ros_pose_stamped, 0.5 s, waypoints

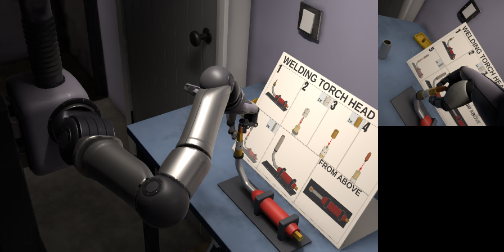R 416 -224 174, -2 0 -100, 98 22 -2, 12, tips 12 22 104, 13 57 106, 5 36 62, -8 34 55. Base. Camera -165 -1022 894, 40 71 -58, 87 -49 -1
pose: {position: {x: 0.4157, y: -0.2243, z: 0.1743}, orientation: {x: -0.625, y: -0.780, z: 0.006, w: 0.007}}
gripper: {position: 0.0119}
thumb: {thumb_x: 0.0124, thumb_y: 0.0221, thumb_z: 0.1043}
index: {index_x: 0.0133, index_y: 0.0569, index_z: 0.1058}
middle: {middle_x: 0.0053, middle_y: 0.0364, middle_z: 0.0622}
ring: {ring_x: -0.0084, ring_y: 0.0339, ring_z: 0.0551}
base: {forward: 0.0000, left: 0.0000, turn_left: 0.000}

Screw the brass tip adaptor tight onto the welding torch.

pose: {position: {x: 0.4178, y: -0.2235, z: 0.1752}, orientation: {x: -0.504, y: -0.864, z: 0.001, w: 0.001}}
thumb: {thumb_x: 0.0123, thumb_y: 0.0221, thumb_z: 0.1043}
index: {index_x: 0.0132, index_y: 0.0569, index_z: 0.1058}
middle: {middle_x: 0.0055, middle_y: 0.0362, middle_z: 0.0628}
ring: {ring_x: -0.0083, ring_y: 0.0339, ring_z: 0.0551}
base: {forward: 0.0000, left: 0.0001, turn_left: 0.000}
